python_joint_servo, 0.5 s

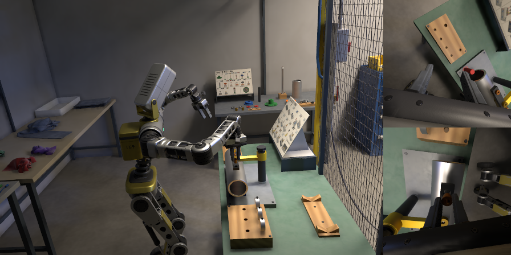R joints 92 41 -80 94 -88 101 131, 472 -187 1032, 0 -1 -100, -98 -21 1, 21. L joints 107 84 -83 125 -90 91 -101, 392 340 1099, 41 0 -91, 55 -80 25, 56. Torso joints 422. Base. Camera 202 -1639 1775, 4 94 -35, 99 -8 -10
right.servo_j([1.598, 0.708, -1.395, 1.637, -1.537, 1.770, 2.294])
right.gripper.move(0.021)
left.servo_j([1.865, 1.460, -1.440, 2.185, -1.578, 1.582, -1.770])
left.gripper.move(0.056)
torso.move(0.422)
base.move(0.000, 0.000, 0.000)

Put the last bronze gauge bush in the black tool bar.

right.servo_j([1.579, 0.716, -1.399, 1.646, -1.548, 1.745, 2.285])
right.gripper.move(0.009)
